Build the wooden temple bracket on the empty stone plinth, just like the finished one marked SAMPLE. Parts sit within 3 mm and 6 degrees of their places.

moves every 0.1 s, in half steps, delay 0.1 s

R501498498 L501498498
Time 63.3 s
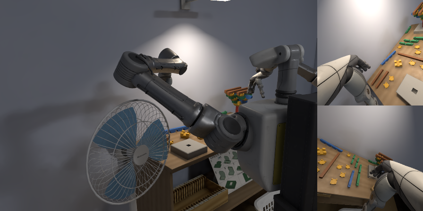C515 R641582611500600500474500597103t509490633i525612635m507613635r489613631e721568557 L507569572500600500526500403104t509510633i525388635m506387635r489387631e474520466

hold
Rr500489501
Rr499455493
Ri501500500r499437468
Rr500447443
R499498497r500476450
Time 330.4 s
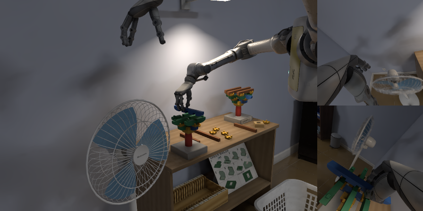C515 R531590581502600496418499443012t516535634i526563635m507564635r489546560e631516623 L489497457500600500594500465104t509510633i525388635m506387635r489387631e557449369

R504516500t500520493
R504520497501502503500t500520493
R502520496t500520493
R501514498t500520493
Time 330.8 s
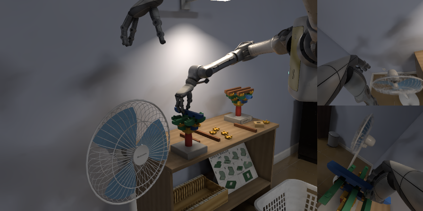C515 R531594581499600497417497444012t516535634i526563635m507564635r489546560e632518623 L489497457500600500594500465104t509510633i525388635m506387635r489387631e557449369

R503510499t500520493
R503508499t500520493
R503508499t500520493
R503506499t500520493
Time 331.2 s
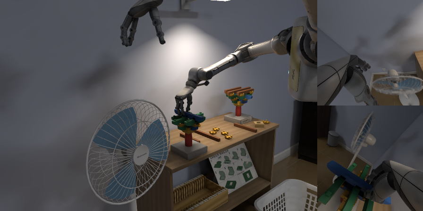C515 R531597581499600497417497445012t516535634i526563635m507564635r489546560e632520623 L489497457500600500594500465104t509510633i525388635m506387635r489387631e557449369

R503506499t500520493
R502508496t500520493
R502508496t500520493
R501506498t500520493
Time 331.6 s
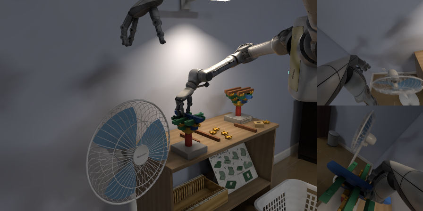C515 R531599581499600497417497445012t516535634i526563635m507564635r489546560e632522623 L489497457500600500594500465104t509510633i525388635m506387635r489387631e557449369

R503504499t501520493
Rt501520493
R503498499t501520493
Rt501520493
Rt501520493
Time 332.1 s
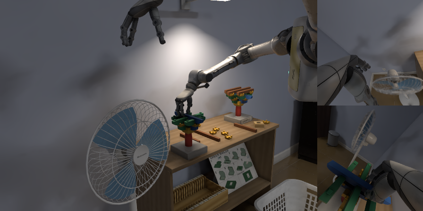C515 R531600581499600497417497445012t516535634i526563635m507564635r489546560e632522622 L489497457500600500594500465104t509510633i525388635m506387635r489387631e557449369

Rt501520493
Rt501520493
R503500499t501520493
R501502498t501520493
R501504498t501520493
R503506499501500498500t501520493
R503508499t501520493
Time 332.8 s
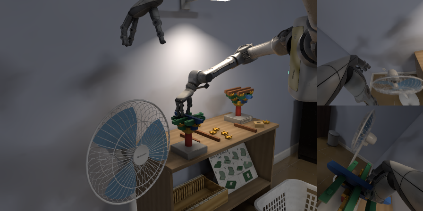C515 R531600581499600497417497445012t516535634i526563635m507564635r489546560e632523622 L489497457500600500594500465104t509510633i525388635m506387635r489387631e557449369

R501508498t501520493
Rt501520493
R504500497t501520493
Rt501520493
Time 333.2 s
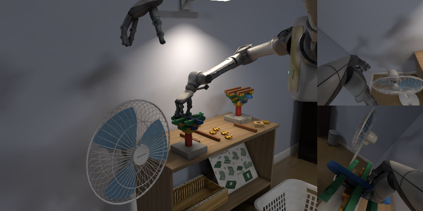C515 R531602581500600497417498445012t516535634i526563635m507564635r489546560e631524622 L489497457500600500594500465104t509510633i525388635m506387635r489387631e557449369

Rt501520493
Rt501520493
Rt500510497i499493497m500496498
Rt500499500i500499500m500499500
Ri500501500m500501500
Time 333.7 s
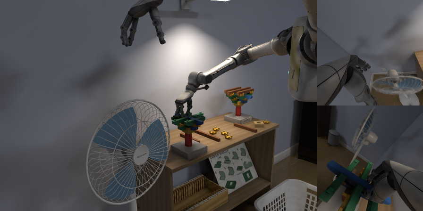C515 R531602581500600497417498445013t516534634i526563635m507564635r489546560e631524622 L489497457500600500594500465104t509510633i525388635m506387635r489387631e557449369

hold
Rt500500499i500501500m500501500
Rt500499500i500501500m500501500
Rt499496500i500504500m500505500
Ri500504500
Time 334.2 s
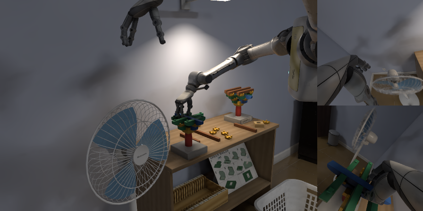C515 R531602581500600497417498445018t515532634i526565636m507566635r489546560e631524622 L489497457500600500594500465104t509510633i525388635m506387635r489387631e557449369

Rt500499500i500504500m500504500r500499502
Rt500501500i500503500r500499505
R503492499i499502500r500498508
R503480499r500498507
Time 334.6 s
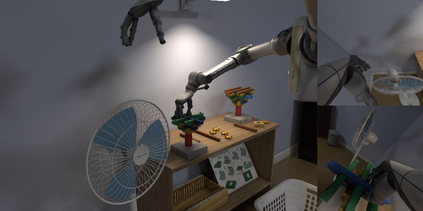C515 R531602581500600497417498445024t515530634i526570636m507571635r489545563e631524622 L489497457500600500594500465104t509510633i525388635m506387635r489387631e557449369

R510466507r500499505
R525456517r500499503
R546456532r500500502
R568460552
